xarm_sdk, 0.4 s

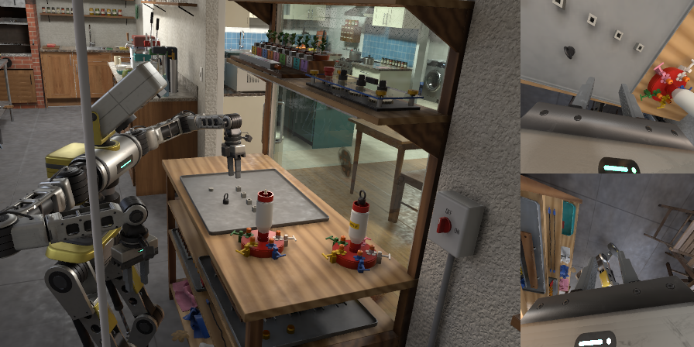R 297 -362 101, 0 0 -100, -50 -87 0, 37. L 413 328 172, 10 -11 -99, 65 -75 15, 45. Base. Camera 736 -1314 796, -12 93 -35, 99 15 5
right.set_servo_cartesian([297.1, -361.6, 101.5, -180.0, 0.0, -30.0])
right.set_gripper_position(284)
left.set_servo_cartesian([412.7, 328.0, 171.6, 171.5, -0.3, 41.1])
left.set_gripper_position(349)
base.move(0.0, 0.0, 0.0)

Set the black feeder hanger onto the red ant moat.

left.set_servo_cartesian([368.6, 398.2, 106.6, 179.2, 0.6, 68.2])
